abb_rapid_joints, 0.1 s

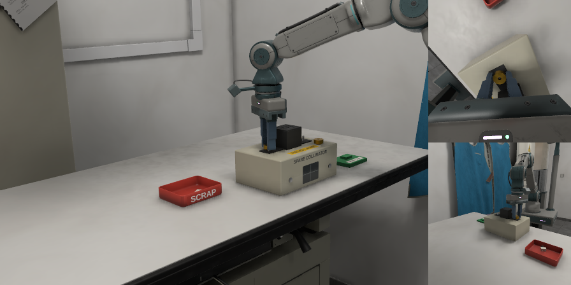R joints 1 36 14 78 -9 68 136, 639 83 113, -1 -1 -100, 85 -53 0, 25. Torso joints 398. Camera -75 1117 431, 64 -73 -24, -76 -65 -4
MoveAbsJ [0.6,35.8,14.0,77.8,-9.0,67.9,136.3], vmax, fine, tool0;
g_MoveTo 24.6;
Set_torso [398.5];

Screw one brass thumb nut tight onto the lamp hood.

MoveAbsJ [5.1,36.5,21.4,78.1,-14.0,68.1,111.2], vmax, fine, tool0;
g_MoveTo 34.6;
